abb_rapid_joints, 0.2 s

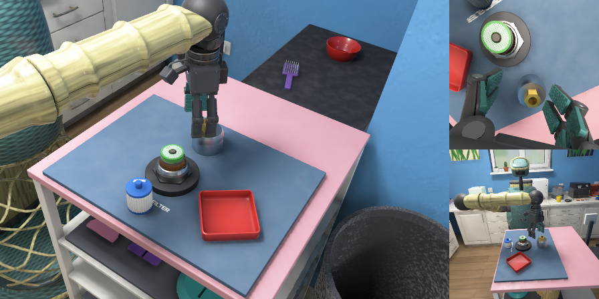R joints 113 22 88 103 112 91 -143, 642 82 976, 0 1 -100, -69 72 0, 79. Torso joints 442. Camera 1024 -531 1531, -34 67 -66, 85 52 8
MoveAbsJ [112.5,22.5,88.0,102.9,111.6,91.3,-143.4], vmax, fine, tool0;
g_MoveTo 79.5;
Set_torso [442.2];

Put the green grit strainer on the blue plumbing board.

MoveAbsJ [112.5,27.4,88.4,105.8,111.6,92.6,-145.2], vmax, fine, tool0;
g_MoveTo 68.8;
